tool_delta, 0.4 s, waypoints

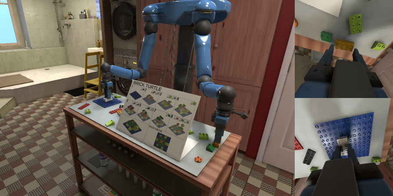R -305 498 1307, 0 100 0, -70 0 71, 25. L 354 498 759, 0 100 0, 52 0 86, 62. Base. Camera 554, 0 36 93, 100 0 0

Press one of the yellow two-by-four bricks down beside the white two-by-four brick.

R499501508500500500488 L500500501 B500500500
